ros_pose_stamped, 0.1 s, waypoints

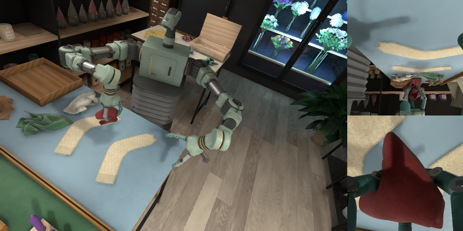R 467 -163 140, 0 -1 -100, 50 87 -1, 37, tips 0 -27 146, 23 13 146, -22 13 147. L 565 211 146, -22 -57 -79, 95 6 -31, 142, tips 0 82 147, 71 -41 146, -71 -41 147. Base. Camera 1152 141 857, -75 1 -66, -17 96 21
right_pose: {position: {x: 0.4672, y: -0.1634, z: 0.1397}, orientation: {x: -0.256, y: -0.967, z: 0.003, w: 0.002}}
right_gripper: {position: 0.0373}
right_thumb: {thumb_x: 0.0000, thumb_y: -0.0273, thumb_z: 0.1462}
right_index: {index_x: 0.0232, index_y: 0.0135, index_z: 0.1462}
right_middle: {middle_x: -0.0224, middle_y: 0.0129, middle_z: 0.1468}
left_pose: {position: {x: 0.5652, y: 0.2111, z: 0.1457}, orientation: {x: 0.614, y: 0.719, z: -0.306, w: 0.109}}
left_gripper: {position: 0.1421}
left_thumb: {thumb_x: 0.0000, thumb_y: 0.0817, thumb_z: 0.1469}
left_index: {index_x: 0.0711, index_y: -0.0411, index_z: 0.1461}
left_middle: {middle_x: -0.0711, middle_y: -0.0410, middle_z: 0.1466}
base: {forward: 0.0000, left: 0.0000, turn_left: 0.000}

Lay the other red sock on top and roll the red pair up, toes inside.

right_pose: {position: {x: 0.4657, y: -0.1667, z: 0.1400}, orientation: {x: -0.250, y: -0.968, z: 0.000, w: 0.001}}
right_gripper: {position: 0.0365}
right_thumb: {thumb_x: 0.0000, thumb_y: -0.0267, thumb_z: 0.1460}
right_index: {index_x: 0.0227, index_y: 0.0130, index_z: 0.1459}
right_middle: {middle_x: -0.0219, middle_y: 0.0126, middle_z: 0.1467}
left_pose: {position: {x: 0.5632, y: 0.2069, z: 0.1480}, orientation: {x: 0.615, y: 0.719, z: -0.304, w: 0.109}}
base: {forward: -0.0002, left: -0.0006, turn_left: -0.001}
